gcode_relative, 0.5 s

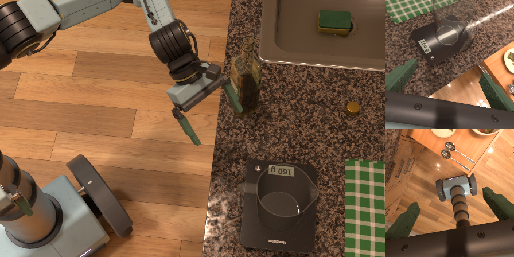R 421 3 422, 0 0 -100, 0 -100 0, 110. L 406 475 201, 67 2 -74, 4 -100 0, 110. Camera 860 122 1314, -38 24 -89, 61 79 -5

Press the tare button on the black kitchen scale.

T2 G91 G1 X-1.8 Y4.8 Z-3.9 A-0.1 B-1.0 C0.8 S110.0
